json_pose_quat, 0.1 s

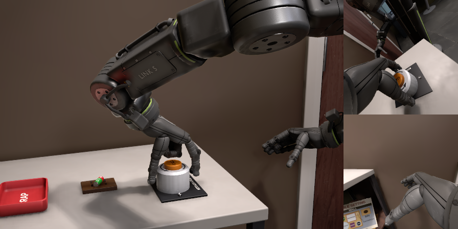R 382 -65 828, 60 53 -60, 73 -68 12, 81, tips 13 -10 103, 18 89 104, 3 90 105, -11 90 102, -24 88 86. L 501 277 892, 0 0 -100, 63 78 0, 74, tips 13 4 105, 20 -82 105, 5 -83 105, -9 -34 56, -18 -33 50. Base. Camera 174 963 1207, 42 -87 -26, -90 -43 -2
{"right": {"position": [0.382, -0.065, 0.828], "rotation": [0.128, -0.810, -0.380, -0.427], "gripper": 0.081, "thumb": [0.013, -0.010, 0.103], "index": [0.018, 0.089, 0.104], "middle": [0.003, 0.090, 0.105], "ring": [-0.011, 0.090, 0.102], "little": [-0.024, 0.088, 0.086]}, "left": {"position": [0.501, 0.277, 0.892], "rotation": [0.001, 0.332, 0.943, 0.001], "gripper": 0.074, "thumb": [0.013, 0.004, 0.105], "index": [0.020, -0.082, 0.105], "middle": [0.005, -0.083, 0.105], "ring": [-0.009, -0.034, 0.056], "little": [-0.018, -0.033, 0.050]}, "base": [0.000, 0.000, 0.000]}

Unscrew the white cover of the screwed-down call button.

{"right": {"rotation": [0.128, -0.810, -0.380, -0.428]}, "left": {"position": [0.502, 0.277, 0.891], "gripper": 0.066, "thumb": [0.013, 0.000, 0.105], "index": [0.020, -0.077, 0.105], "middle": [0.005, -0.078, 0.105], "ring": [-0.009, -0.033, 0.056]}}
